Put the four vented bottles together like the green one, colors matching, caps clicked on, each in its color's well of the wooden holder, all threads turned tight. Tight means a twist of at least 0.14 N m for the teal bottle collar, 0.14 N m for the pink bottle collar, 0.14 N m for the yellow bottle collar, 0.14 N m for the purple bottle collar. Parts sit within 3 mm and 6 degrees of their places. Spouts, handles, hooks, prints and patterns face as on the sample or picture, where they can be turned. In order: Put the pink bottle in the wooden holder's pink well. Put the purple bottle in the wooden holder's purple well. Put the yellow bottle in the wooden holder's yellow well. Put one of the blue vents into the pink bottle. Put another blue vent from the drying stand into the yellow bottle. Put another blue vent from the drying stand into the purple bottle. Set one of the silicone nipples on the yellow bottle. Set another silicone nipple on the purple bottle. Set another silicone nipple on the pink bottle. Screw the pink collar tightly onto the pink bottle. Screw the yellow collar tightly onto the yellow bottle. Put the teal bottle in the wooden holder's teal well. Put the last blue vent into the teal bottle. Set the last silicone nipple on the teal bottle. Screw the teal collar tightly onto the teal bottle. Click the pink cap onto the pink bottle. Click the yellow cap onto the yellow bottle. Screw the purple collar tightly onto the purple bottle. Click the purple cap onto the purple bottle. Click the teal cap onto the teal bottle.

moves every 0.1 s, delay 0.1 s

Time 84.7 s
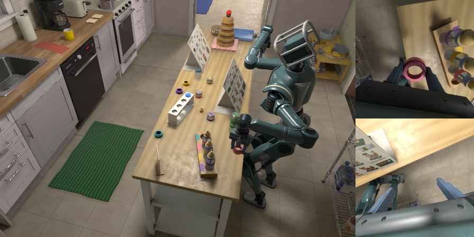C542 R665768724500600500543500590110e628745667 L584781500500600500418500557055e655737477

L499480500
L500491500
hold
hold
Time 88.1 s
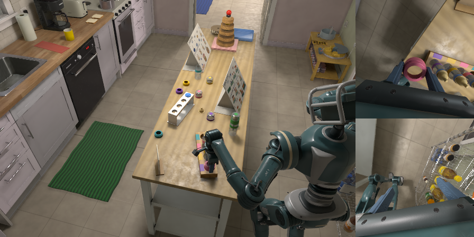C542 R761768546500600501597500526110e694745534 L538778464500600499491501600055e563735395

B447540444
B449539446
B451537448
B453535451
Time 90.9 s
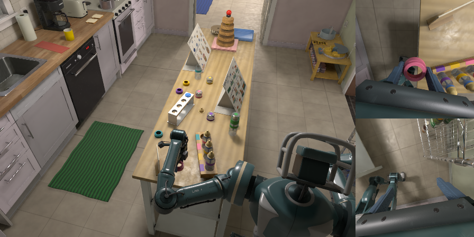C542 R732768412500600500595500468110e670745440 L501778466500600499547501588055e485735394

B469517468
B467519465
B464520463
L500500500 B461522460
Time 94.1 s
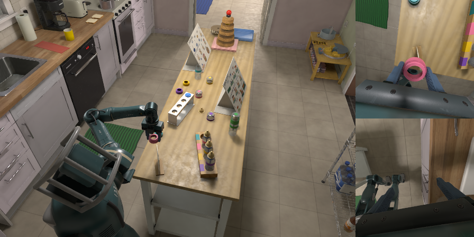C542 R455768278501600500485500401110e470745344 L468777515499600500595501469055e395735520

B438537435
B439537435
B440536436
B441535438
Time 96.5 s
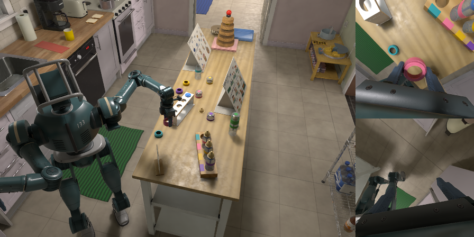C542 R302768398500600500417500445110e363745428 L487778547500600500541501409055e439735603

B491505490
B494504493
hold
hold
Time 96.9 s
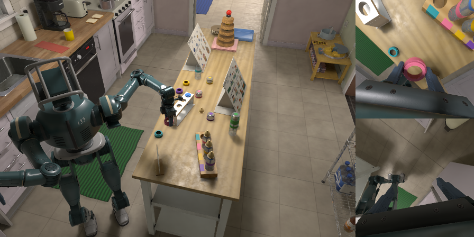C542 R300768403500600500415500447110e362745431 L488778548500600500539500408055e441735605

hold
hold
hold
hold
B498503504
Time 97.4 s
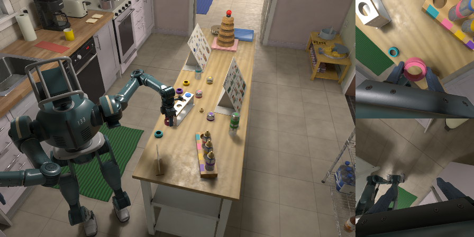C542 R300768402500600500416500446110e362745431 L488778547500600500539500408055e441735605

B496508510
B493514517
B490519523
B486524529
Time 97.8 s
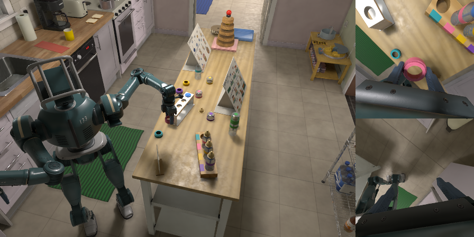C542 R307768404500600500417500444110e369745436 L490778556500600501542501409055e441735613

B484529535
B482532539
B481534542
B480535544
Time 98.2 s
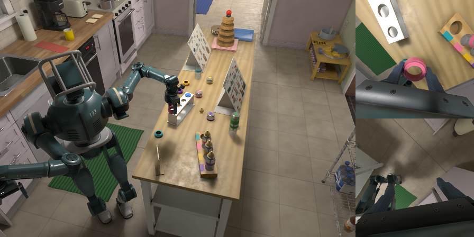C542 R329768411500600500424500435110e388745450 L494778581500600500552501414055e439735634

B480536545
B480535544
B481533542
B482531539
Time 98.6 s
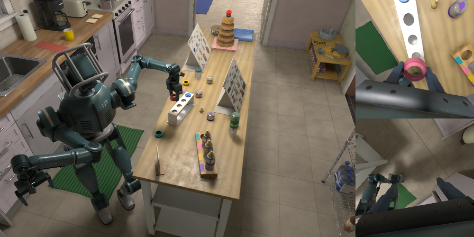C542 R354768423500600500433500425110e407745469 L495778614500600500563500422055e434735658

B484528535
B486525531
B489520525
B492515518
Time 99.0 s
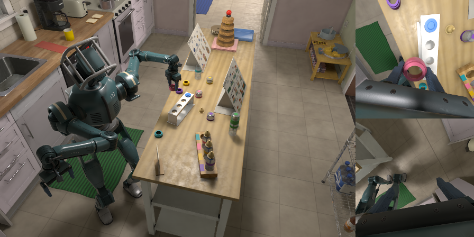C542 R373768435500600500442500419110e419745484 L493778640500600500571500429055e428735675

B495509511
hold
hold
hold
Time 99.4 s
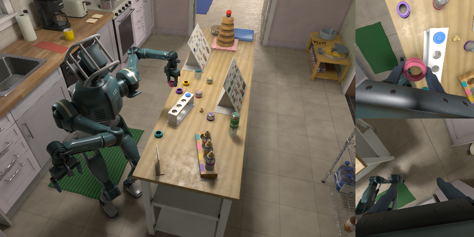C542 R377768437500600500444500417110e422745488 L492778645500600500572500431055e426735679

hold
hold
hold
hold
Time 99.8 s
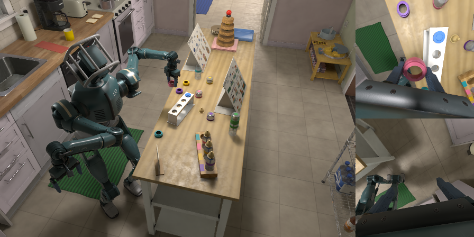C542 R376768437500600500443500418110e422745488 L492778645500600500572501431055e426735679

B502502500
B507509498
B513517497
B517524496
B519525496
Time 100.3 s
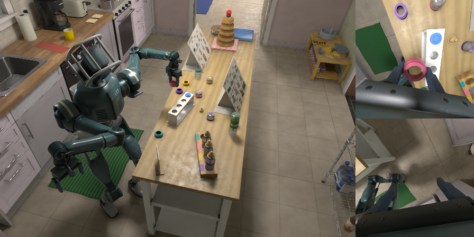C542 R383768438500600500443500418110e429745488 L500777645500600500572500430055e435735679

B516522496
B511514497
hold
hold
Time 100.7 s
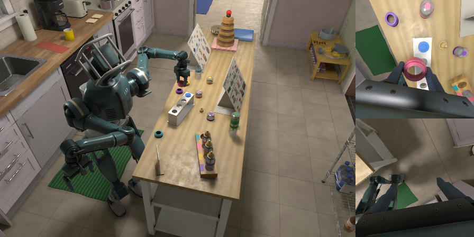C542 R391768440500600500442500418110e436745489 L509778645499600500571501430055e444735680

hold
hold
hold
hold
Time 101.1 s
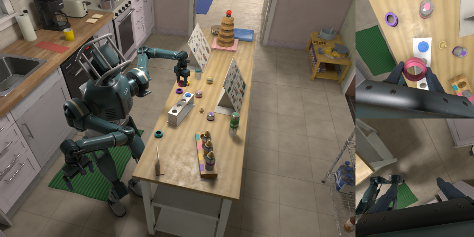C542 R390768440500600500442500418110e436745489 L509778645500600500571501430055e443735680

L504500487
L510500473
L515500461
L518501454e548499495
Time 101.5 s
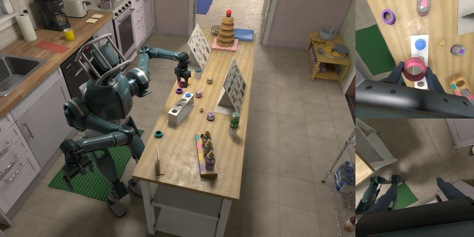C542 R390768440500600500442500418110e436745489 L512778635499600501571501430055e453734680

L519501450
L519500449
L519500449
L519501450
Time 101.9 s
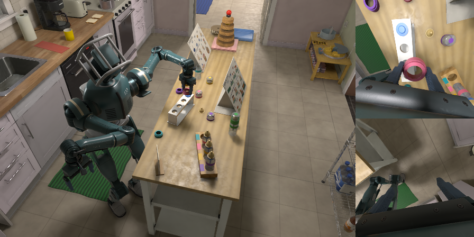C542 R390768440500600500442500418110e436745489 L519778616499600501571501430055e477734673

L519501450
L519500450
L519500450
L519500450
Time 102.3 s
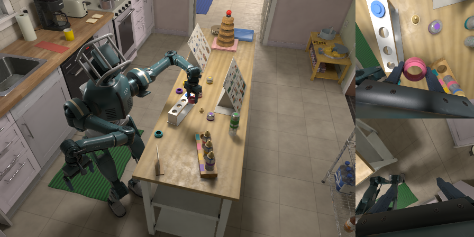C542 R390768440500600500442500418110e436745489 L527778594499600501571501430055e499738659

L519500450
L519501450
L519501449e531508451
L519500450e525505452
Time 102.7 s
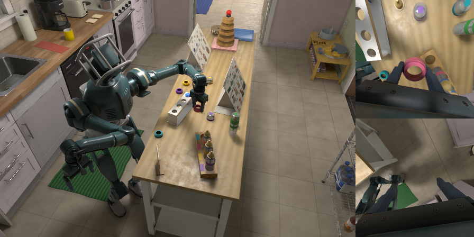C542 R390768440500600500442500418110e436745489 L536779570499600501571501430055e514744639

L519500450e521504451
L518502450
L518504453
L516506458
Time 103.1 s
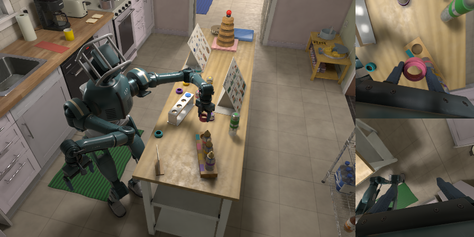C542 R390768440500600500442500418110e436745489 L543779549499600501571501430055e522746617

L512506470
L508504481
L505502491
hold
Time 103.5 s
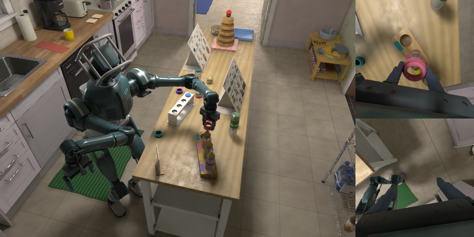C542 R390768440500600500442500418110e436745489 L547781539500600501571501430055e523746607

L500500500
hold
L499501500
L497507497
L495514494
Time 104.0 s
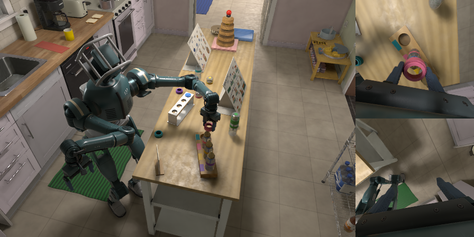C542 R390768440500600500442500418110e436745489 L547782539500600500571500430055e523746607

L495520495
L498521498
L500517500
L500512500500497500500
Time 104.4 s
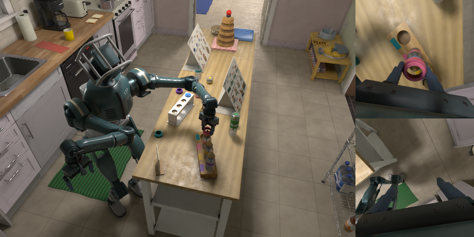C542 R390768440500600500442500418110e436745489 L545790537500600501571501430055e522750607

L500507500500482500500
L500504500500465500500
L500502500500457500500
L500502500500456500500
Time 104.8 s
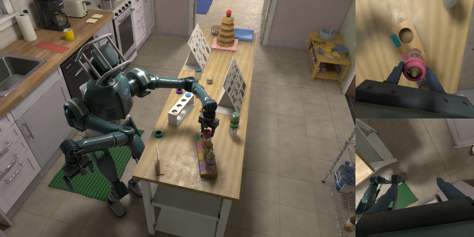C542 R390768440500600500442500418110e436745489 L545793537500600501591501458055e522751607

L500501500500456500500
L500501500500456500500
L500502500500456500500
L499502500500456500500
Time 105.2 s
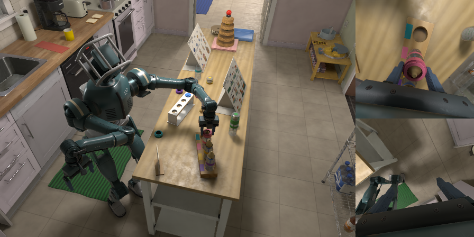C542 R390768440500600500442500418110e436745489 L545794537499600500596500529055e522752607

L499502500500456500500
L500502500500456500500
L500502500500456500500
L500502500500455500500
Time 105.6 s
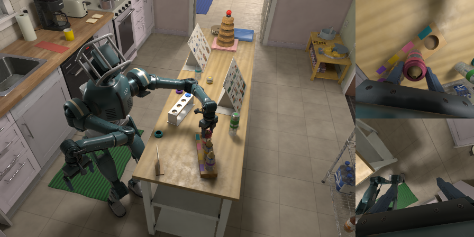C542 R390768440500600500442500418110e436745489 L545794537500600500565500576055e522754607

L500502500501456500500
L500502500501456500500
L500502500500456500500
L500502500500456500500
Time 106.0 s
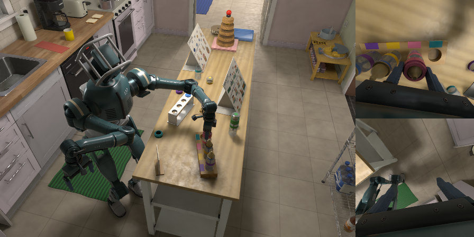C542 R390768440500600500442500418110e436745489 L545795537500600500497500600055e522755607

L500502500500456500500
L500502500500456500500e500500500
L500502500500455500500
L500501500500455500500
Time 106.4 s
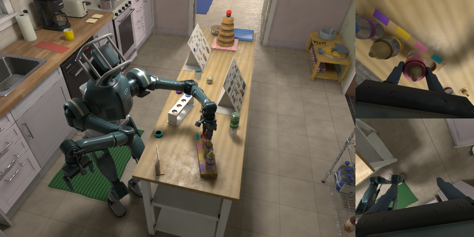C542 R390768440500600500442500418110e436745489 L545796537500600500436500577055e522756607

L500502500500456500500
L500502500500456500500
L500502500500456500500
L500502500500459500500
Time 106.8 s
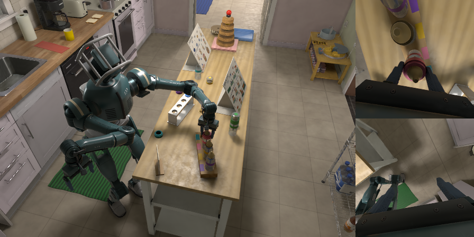C542 R390768440500600500442500418110e436745489 L545797537500600500405500530055e521757607

L500501500500474500500
hold
L500501499500498501500
hold
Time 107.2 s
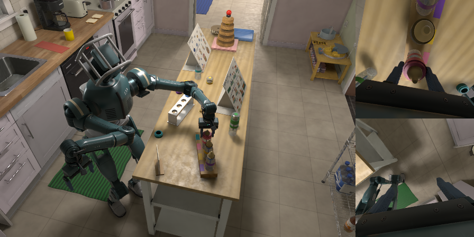C542 R390768440500600500442500418110e436745489 L545797537500600500400500499055e521758606

L500501500500500500500
hold
L500501500500503500500
L500502500500515500500
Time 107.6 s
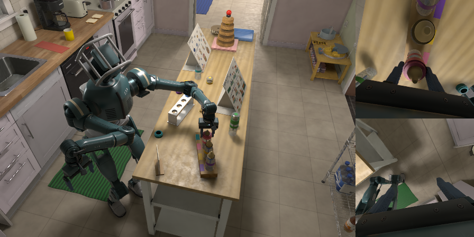C542 R390768440500600500442500418110e436745489 L545797537500600500400500499055e521758606

L500502500500530500500
L500502500500542500500
L500502500500548500500
L500502500500552500500
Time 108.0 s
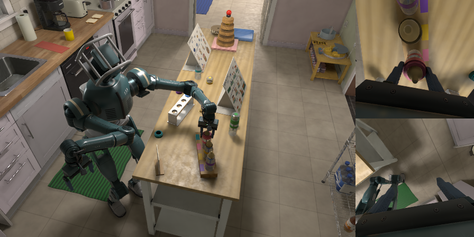C542 R390768440500600500442500418110e436745489 L545797537500600500410500544055e521757607

L500502500500553500500
L500502500500553500500
L500502500500552500500
L500502500500553501500
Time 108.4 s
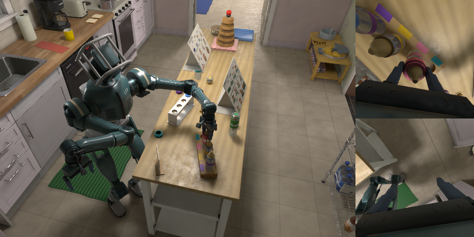C542 R390768440500600500442500418110e436745489 L545797537500600500475500597055e522756607

L501502500500553501500
L500502500500552500500
L500502500500553500500
L500502500500553500500
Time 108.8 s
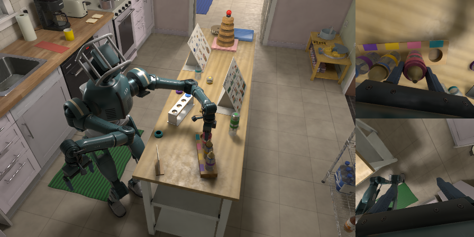C542 R390768440500600500442500418110e436745489 L545797537500600501541499591055e522754607

L501502500500553500500
L501502500500552500500
L501502500500553500500
L500502500500553500500
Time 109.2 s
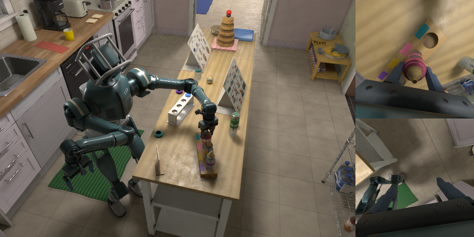C542 R390768440500600500442500418110e436745489 L545797537500600501593500537055e522753608

L500502500500553500500
L500502499500552500500
L501502499500552500500
L500502500500553501500
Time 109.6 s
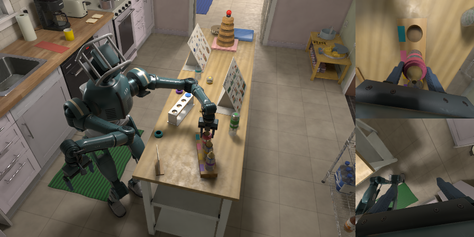C542 R390768440500600500442500418110e436745489 L545798537500600501592500462055e522752608

L500502500500553501500
L500502500500553500500
L500502500500552500500
L500502500500553500500
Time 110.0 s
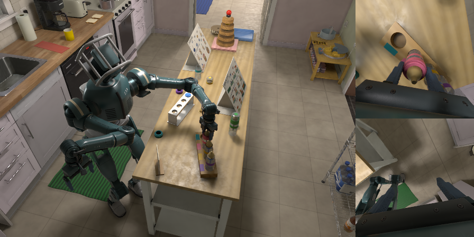C542 R390768440500600500442500418110e436745489 L545798537500600500532500405055e522752608

L500502500500553501500
L500502500500553501500
L500502500500553500500
L499502500500552500500
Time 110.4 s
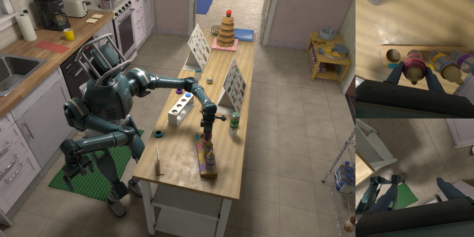C542 R390768440500600500442500418110e436745489 L545798537500600500465500406055e522751608

L499502500500550500500
L500502501500540501500
L500502501500528501500
L500502500500514500500
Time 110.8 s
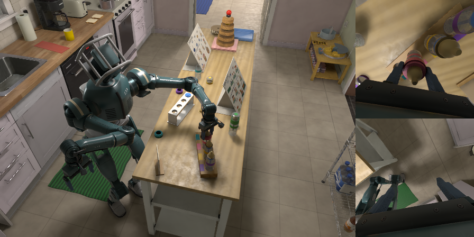C542 R390768440500600500442500418110e436745489 L545798537500600500414500449055e522751608

hold
hold
L500502501500500500510
L500502501500500500509
